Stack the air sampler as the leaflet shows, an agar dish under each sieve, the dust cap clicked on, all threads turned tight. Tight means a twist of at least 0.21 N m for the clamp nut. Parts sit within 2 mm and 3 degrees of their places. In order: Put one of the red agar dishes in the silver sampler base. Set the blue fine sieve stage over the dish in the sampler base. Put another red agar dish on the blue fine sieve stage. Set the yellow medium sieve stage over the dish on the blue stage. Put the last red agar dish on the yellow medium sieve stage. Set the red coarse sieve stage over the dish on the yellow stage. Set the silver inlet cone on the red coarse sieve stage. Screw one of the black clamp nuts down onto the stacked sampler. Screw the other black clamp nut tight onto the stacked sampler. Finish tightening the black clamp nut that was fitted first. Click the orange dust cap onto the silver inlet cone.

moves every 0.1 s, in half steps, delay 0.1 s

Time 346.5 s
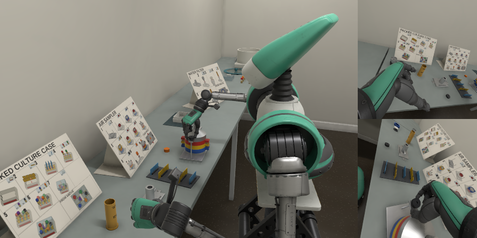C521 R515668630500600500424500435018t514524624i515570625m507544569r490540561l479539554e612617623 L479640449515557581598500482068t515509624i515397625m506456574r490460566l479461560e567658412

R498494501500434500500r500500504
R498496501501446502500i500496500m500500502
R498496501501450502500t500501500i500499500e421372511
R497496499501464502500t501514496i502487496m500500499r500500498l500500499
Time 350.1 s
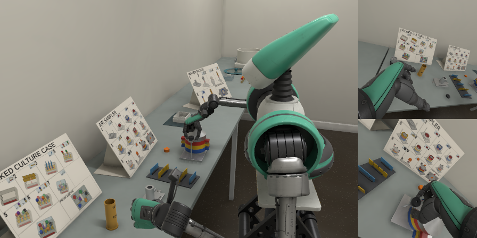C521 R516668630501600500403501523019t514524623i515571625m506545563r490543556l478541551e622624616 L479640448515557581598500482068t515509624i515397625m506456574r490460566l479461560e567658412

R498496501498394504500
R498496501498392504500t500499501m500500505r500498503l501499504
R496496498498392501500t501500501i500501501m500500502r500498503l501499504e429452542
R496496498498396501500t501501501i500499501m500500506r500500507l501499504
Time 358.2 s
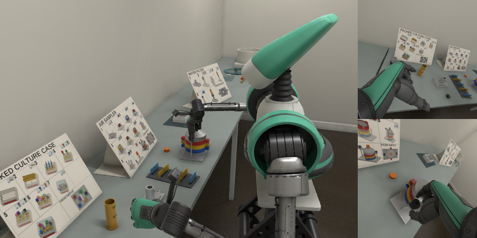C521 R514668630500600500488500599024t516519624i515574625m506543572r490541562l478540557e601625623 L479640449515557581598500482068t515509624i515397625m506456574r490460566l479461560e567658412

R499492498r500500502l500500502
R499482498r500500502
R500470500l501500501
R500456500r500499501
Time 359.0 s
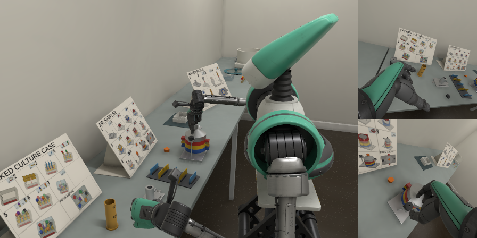C521 R514656630500600501488499599024t516519624i515574625m506543574r490540566l479540559e600621625 L479640448515557581598500482068t515509624i515397625m506456574r490460566l479461560e567658412

hold
hold
R498506475499490498500
R493512449499478498500
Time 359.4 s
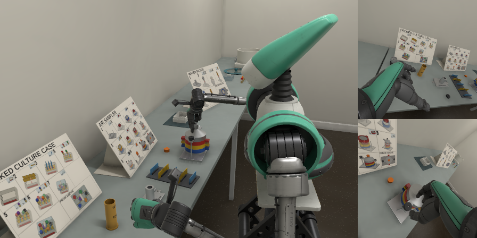C521 R514656628500600500485500599024t516519624i515574625m506543574r490540566l479540559e600621625 L479640449515557581598500482068t515509624i515397625m506456574r490460566l479461560e567658412

R490516430500470500500
R487518422500466500500
R486520418498464501500
R486520418498464501500
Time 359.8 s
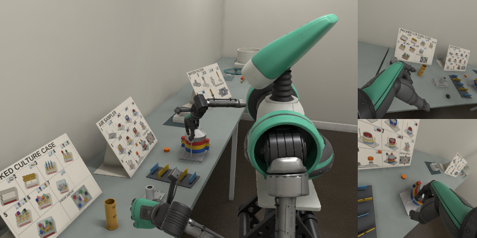C521 R512659614500600501465499594024t516519624i515574625m506543574r490540566l479540559e599622625 L479640448515557581598500482068t515509624i515397625m506456574r490460566l479461560e567658412

R488520417500464500500
R486520418499464498500
R486522418497464499500
R488522417497464499500
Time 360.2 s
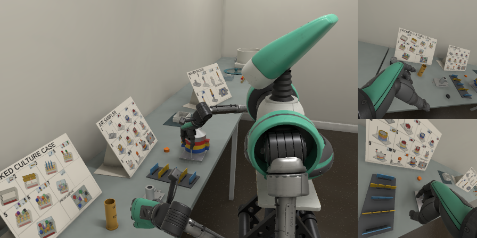C521 R509663596500600501441500581024t516519624i515574625m506543574r490540566l479540559e595626624 L479640449515557581598500482068t515509624i515397625m506456574r490460566l479461560e567658412

R488522417498464501500
R486522418500464500500e473532482
R486524418500464500500
R485524416497464499500
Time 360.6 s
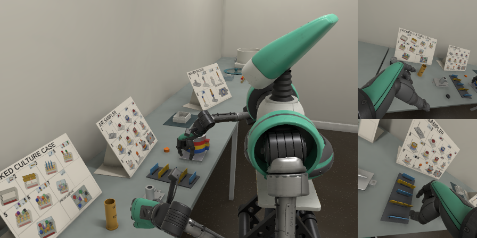C521 R506668578500600501422499562024t516519624i515574625m506543574r490540566l479540559e590633620 L479640449515557581598500482068t515509624i515397625m506456574r490460566l479461560e567658412

R488524417497462499500
R488524417497462499500
R488524417500464500500
R486524418500464500500
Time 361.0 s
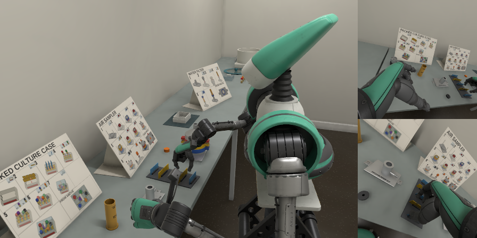C521 R503673560500600500408500538024t516519624i515574625m506543574r490540566l479540559e584641614 L479640449515557581598500482068t515509624i515397625m506456574r490460566l479461560e567658412

R486526418497464499500
R488528417497464499500e470520472
R486528418498464501500
R486530421498466501500
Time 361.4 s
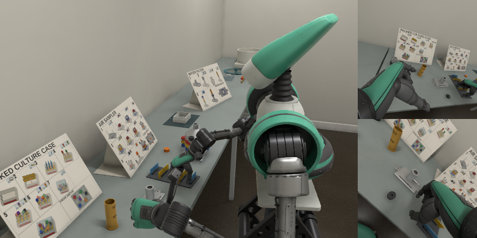C521 R500678542500600501401500512024t516519624i515574625m506543574r490540566l479540559e577647607 L479640449515557581598500482068t515509624i515397625m506456574r490460566l479461560e567658412

R489530433497472499500
R493526449497478499500
R497520471498486501500
R498512487
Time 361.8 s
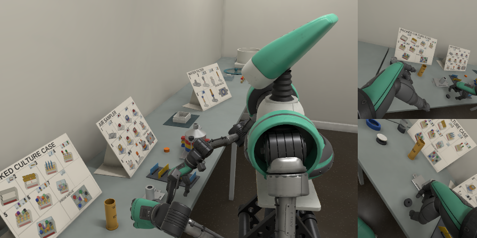C521 R498684529500600500400500492024t516519624i515574625m506543574r490540566l479540559e572651601 L479640448515557581598500482068t515509624i515397625m506456574r490460566l479461560e567658412

R501506497500498500500
R500502500
hold
hold
hold
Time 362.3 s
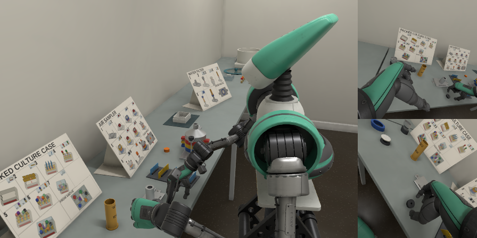C521 R497685528500600500400500491024t516519624i515574625m506543574r490540566l479540559e571651600 L479640448515557581598500482068t515509624i515397625m506456574r490460566l479461560e567658412

R497510499
R492520498
R492530498
R496534501
R498530501
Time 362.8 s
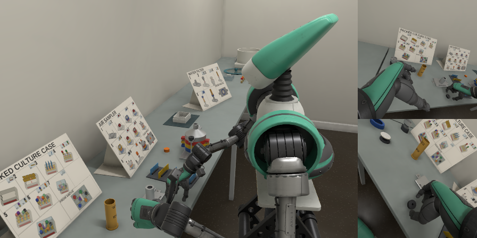C521 R496689528500600500400500491024t516519624i515574625m506543574r490540566l479540559e572652599 L479640449515557581598500482068t515509624i515397625m506456574r490460566l479461560e567658412

R500520500
R500510500
hold
hold
